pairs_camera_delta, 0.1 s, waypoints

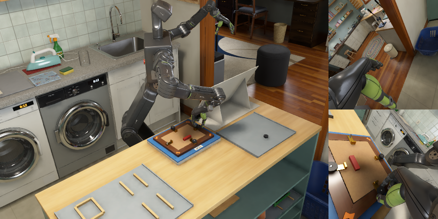R 191 88 1810, 6 86 50, -94 -13 33, 10, tips 15 29 124, 16 64 126, 6 44 74, -10 40 66, -21 39 60. L 435 -554 2347, 6 86 50, -100 7 -2, 96, tips 15 12 123, 21 -106 124, 4 -106 125, -13 -107 122, -28 -104 102. Base. Camera 1061, -6 -86 -50

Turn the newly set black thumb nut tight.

R: position x=+0 y=+0 z=+0 rotation rx=+0.9 ry=+13.3 rz=+7.9 grip=-10 thumb thumb_x=+1 thumb_y=+10 thumb_z=-3 index index_x=+1 index_y=-12 index_z=-4 middle middle_x=+0 middle_y=+0 middle_z=-3 ring ring_x=+0 ring_y=+0 ring_z=-3 little little_x=+1 little_y=+0 little_z=-3 | L: position x=-1 y=+0 z=+0 rotation rx=+0.0 ry=+0.0 rz=+0.0 | base forward=+0 left=+0 turn_left=+0.0
